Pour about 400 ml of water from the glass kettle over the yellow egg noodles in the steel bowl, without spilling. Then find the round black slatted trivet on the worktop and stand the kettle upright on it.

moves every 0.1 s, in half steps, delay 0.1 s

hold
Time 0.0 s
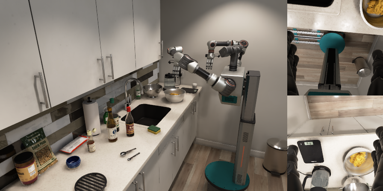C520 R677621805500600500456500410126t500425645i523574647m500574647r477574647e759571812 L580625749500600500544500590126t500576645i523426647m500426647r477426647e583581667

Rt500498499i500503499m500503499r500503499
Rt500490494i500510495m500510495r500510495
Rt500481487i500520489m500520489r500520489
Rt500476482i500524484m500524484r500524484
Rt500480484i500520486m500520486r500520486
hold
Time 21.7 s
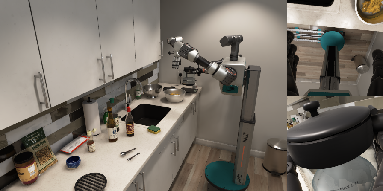C520 R631643842403499476476516596126t500425645i523563647m500570647r477578644e761610835 L580603749500600500544500590126t500576645i523426647m500426647r477426647e583559667

hold
hold
hold
hold
hold
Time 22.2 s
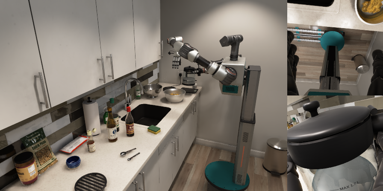C520 R631643842403499476476516596126t500425645i523563647m500570647r477578644e761610835 L580603749500600500544500590126t500576645i523426647m500426647r477426647e583559667

hold
hold
hold
hold
hold
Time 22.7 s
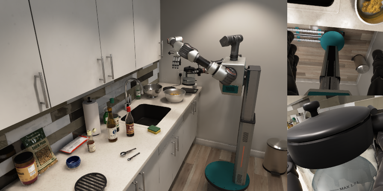C520 R631643842403499476476516596126t500425645i523563647m500570647r477578644e761610835 L580603749500600500544500590126t500576645i523426647m500426647r477426647e583559667

hold
Rt500534508r500477507 B500502500
B500506500
B500510500
B500513500
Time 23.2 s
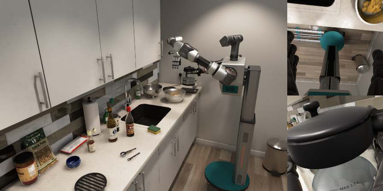C520 R630644841403499476476517596126t500424645i523562647m500570647r477578644e760610833 L579603748500600500544500590126t500576645i523426647m500426647r477426647e582559665

B500516500
B501519500
B501522500
B500525500
B500528500
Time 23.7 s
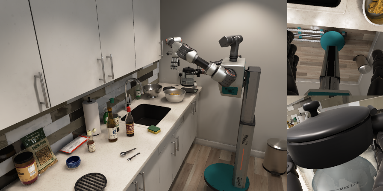C520 R625644832403499476476517596126t500424645i523562647m500570647r477578644e756610825 L574603739500600500544500590126t500576645i523426647m500426647r477426647e578559657

B500532500
B501535500
B501537500
B500540500
Rt500533508r500477507 B500543500
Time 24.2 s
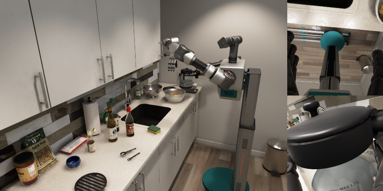C520 R615644813403499476476516596126t500424645i523562647m500570647r477578644e746610805 L564603719500600500544500590126t500576645i523426647m500426647r477426647e568559637

B501546500
B501548500
B500551500
B501553500
B501555500
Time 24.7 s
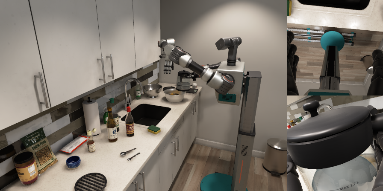C520 R603643788403499476476516596126t500424645i523562647m500570647r477578644e734610780 L552603695500600500544500590126t500576645i523426647m500426647r477426647e556559612

B500558500
B501560500
B501562500
B501563500
B501565500
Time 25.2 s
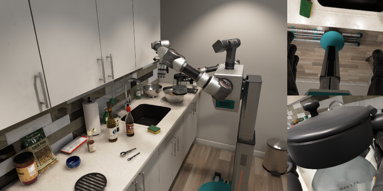C520 R588643758403499476476516596126t500424645i523562647m500570647r477578644e718610750 L537603664500600500544500590126t500576645i523426647m500426647r477426647e540559582

B501567500
Rt500532508r500476508 B501568500
R501492496 B500569500
B501570500
B502572500
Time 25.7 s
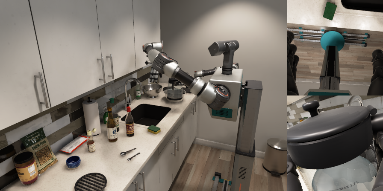C520 R571643723403499476476516596126t500424645i523562647m500569647r477578645e701610716 L520603630500600500544500590126t500576645i523426647m500426647r477426647e523559548

B501573500
B500573500
B501573500
B502574500
B501574500
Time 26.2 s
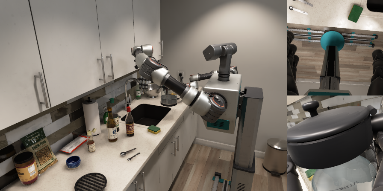C520 R552643687403499476476516596126t500424645i523562647m500569647r477577645e682610679 L501603593500600500544500590126t500576645i523426647m500426647r477426647e504559511

B500574500
B501574501
B502575501
B501574500
B500573499
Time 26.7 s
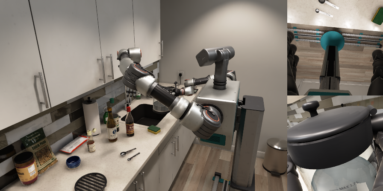C520 R532644649403499476476516596126t500424645i523562647m500569647r477577645e663610642 L482603556500600500544500590126t500576645i523426647m500426647r477426647e486559473

B501573500
B502572500
B501571500
B500570500
B501569500
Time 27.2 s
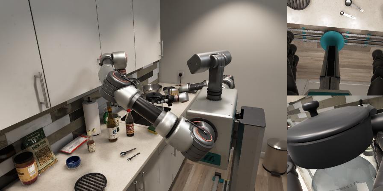C520 R514644613403499476476516596126t500424645i523562647m500569647r477577645e645610606 L463603520500600500544500590126t500576645i523426647m500426647r477426647e467559437

Rt500531508r500475507 B502567500
B501566500
B500564500
B501563500
B501561500
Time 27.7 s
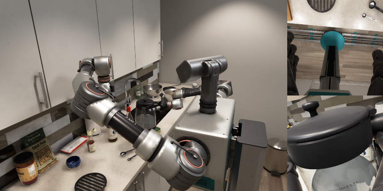C520 R498643581403499476476516596126t500423644i523562647m500569647r477577645e628610573 L447603487500600500544500590126t500576645i523426647m500426647r477426647e451559405

B501559500
B501556500
B501554500
B501552500
B500550500
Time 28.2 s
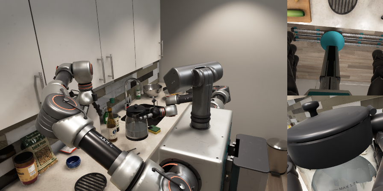C520 R484643553403499476476516596126t500423644i523562647m500569647r477577645e614610545 L433603459500600500544500590126t500576645i523426647m500426647r477426647e436559377

B501547500
B501544500
B500542500
B501539500
B501536500
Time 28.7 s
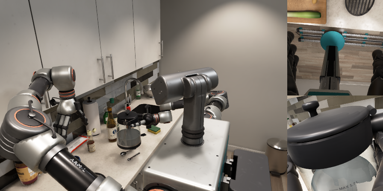C520 R472643531403499476476516596126t500423644i523562647m500569647r477577645e603610523 L421603437500600500544500590126t500576645i523426647m500426647r477426647e425559355

B500533500
B500530500
B501527500
B500524500
B500521500
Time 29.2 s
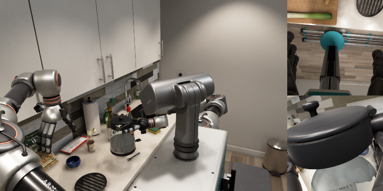C520 R465643516403499476476516596126t500423644i523562647m500569647r477577645e596610509 L414603423500600500544500590126t500576645i523426647m500426647r477426647e418559340

B501517500
B500514500
B500511500
B500508500
B500504500
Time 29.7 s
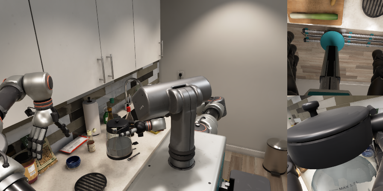C520 R462643510403499476476516596126t500423644i523562647m500569647r477577645e593610503 L411603416500600500544500590126t500576645i523426647m500426647r477426647e415559334

hold
hold
R491494493
R477496484502498501500
R463498473
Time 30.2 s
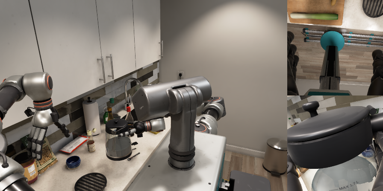C520 R460644508403499475476516596126t500423644i523562647m500569647r477577645e590610503 L411603416500600500544500590126t500576645i523426647m500426647r477426647e415559334

R451502469500496500500
R442508464
R437514463500496500500
R437520463500494500500t500530508m500477505
R439526464502494501500
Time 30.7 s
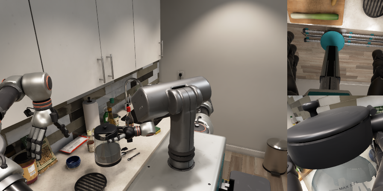C520 R443649499404500471472517594126t500423644i523562647m500569647r477577645e572609510 L411603416500600500544500590126t500576645i523426647m500426647r477426647e415559334

R440530463502496501500
R443534462500496500500
R446538465500494500500
R449540467502494501500
R458544472
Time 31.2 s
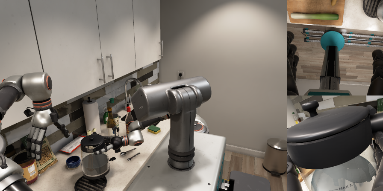C520 R426661490406500466467517593126t500423644i523561647m500569647r477577645e551614514 L411603416500600500544500590126t500576645i523426647m500426647r477426647e415559334

R467544477
R478538483
R486530486
R493518492
R501512496
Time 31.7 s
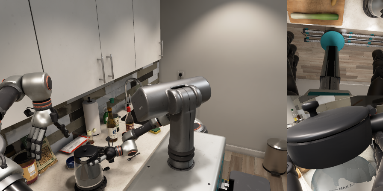C520 R420673486406500466467517593126t500423644i523561647m500569648r477576645e541622513 L411603416500600500544500590126t500576645i523426647m500426647r477426647e415559334

R504506498t500540508i500481502m500482504r500484505
R504504498500500500500
R502500497
R501500496m500479504r500481506
R502500497
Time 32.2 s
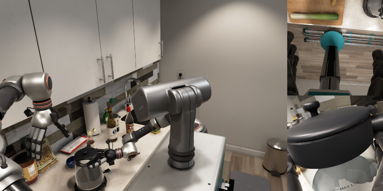C520 R420676486406500466467517593126t500425645i523563647m500570647r477578644e540624512 L411603416500600500544500590126t500576645i523426647m500426647r477426647e415559334

R502500497
R502502497
hold
hold
hold
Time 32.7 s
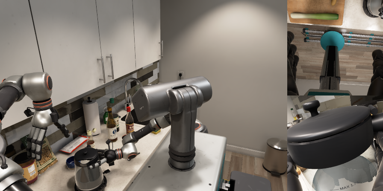C520 R420676486406500466467517593126t500425645i523563647m500570647r477578644e539624512 L411603416500600500544500590126t500576645i523426647m500426647r477426647e415559334

R501508498t500518506i500489502m500489503r500490504
R501510498t500501500i500500501m500500501r500500501
R503510500501500498500t500499500i500501500m500501500r500501499
R503510500t500499499i500501500m500501500r500501499
R501510498t500498499i500501500m500500501r500501499
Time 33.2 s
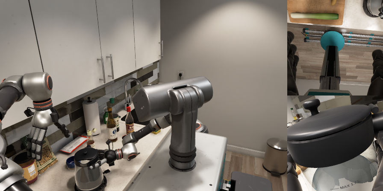C520 R420677486406500466467517593126t500423644i523565647m500573646r477581643e539624512 L411603415500600500544500590126t500576645i523426647m500426647r477426647e415559334

Rt500498499i500502500m500501500r500502498
R503506500t500492495i500512497m500509495r500508494
R504502501t500487491i500524489m500515490r500516488
R504500501i500521490m500517489r500514491
R506500502t500492495i500513493m500509494r500507496
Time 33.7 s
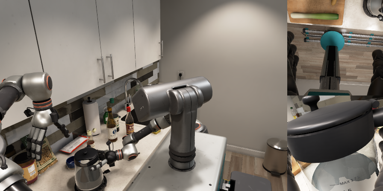C520 R421678486406501466467517593126t500413637i523585640m500587639r477593634e539625512 L411603415500600500544500590126t500576645i523426647m500426647r477426647e415559334

R513502506i500504497m500503498r500500501
R523500510m500499500r500496502
R534500512r500495503
R544500515r500495503
R555500518
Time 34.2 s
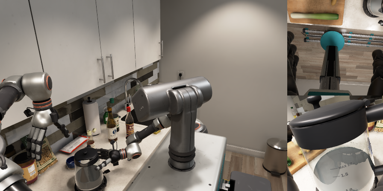C520 R428678489406501466467517593126t500409635i523589637m500589637r477591636e546623513 L411603416500600500544500590126t500576645i523426647m500426647r477426647e415559334

R562498521
R568494524
R571490526
R567486525
R558482520
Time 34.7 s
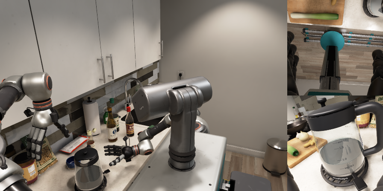C520 R447676496406501467467517593126t500409635i523589637m500589637r477589637e562618512 L411603416500600500544500590126t500576645i523426647m500426647r477426647e415559334

R548482517
R540484514
R530486511
R519490508
R509494505
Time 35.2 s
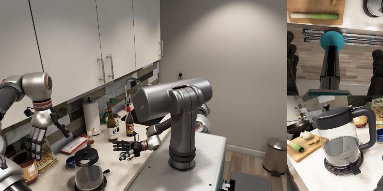C520 R457672499406501466467517593126t500409635i523589637m500589637r477589637e572614510 L411603415500600500544500590126t500576645i523426647m500426647r477426647e415559334

hold
hold
hold
hold
hold
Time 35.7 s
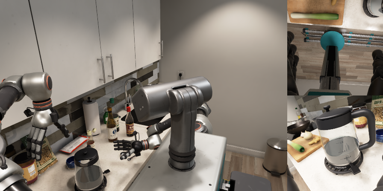C520 R457672499406501466467517593126t500409635i523589637m500589637r477589637e572614510 L411603416500600500544500590126t500576645i523426647m500426647r477426647e415559334

hold
hold
hold
hold
hold
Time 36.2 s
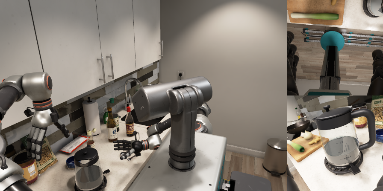C520 R457672499406501466467517593126t500409635i523589637m500589637r477589637e572614510 L411603416500600500544500590126t500576645i523426647m500426647r477426647e415559334

hold
hold
hold
hold
hold
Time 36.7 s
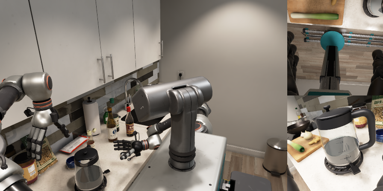C520 R457672499406501466467517593126t500409635i523589637m500589637r477589637e572614510 L411603416500600500544500590126t500576645i523426647m500426647r477426647e415559334

done
